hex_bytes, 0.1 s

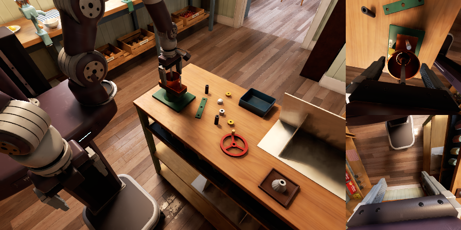R -241 428 171, 0 100 0, 66 0 75, 94. L -45 555 739, 0 100 1, -69 1 -73, 94. Base. Camera 693, -5 75 66, 100 7 0

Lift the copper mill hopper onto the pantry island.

8008008008008008000008027FE80B8008008008EC800800800
